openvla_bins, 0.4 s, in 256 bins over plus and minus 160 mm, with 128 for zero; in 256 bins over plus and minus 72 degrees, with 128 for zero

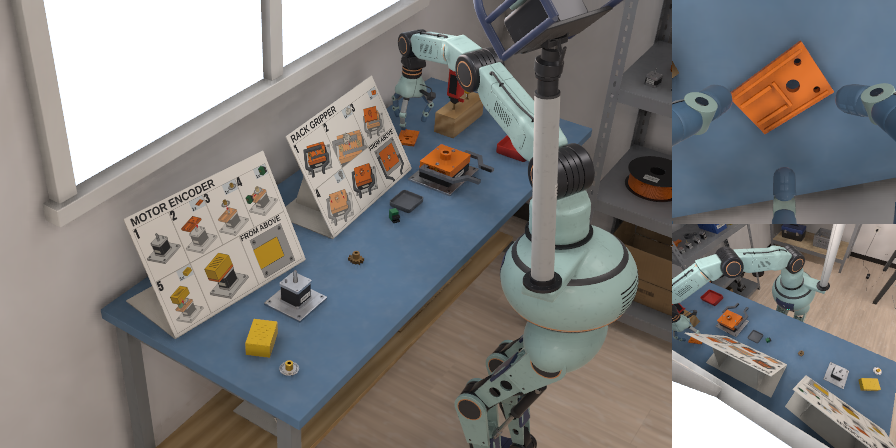R 222 -323 2878, -2 81 58, -99 7 -13, 77, tips 0 -47 146, 40 23 146, -40 23 146. Base. Camera 1479, 1 -81 -58

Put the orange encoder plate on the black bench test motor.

137 132 134 128 187 170 139 128 128 128 128 128 128 128 128 128 128 128 128
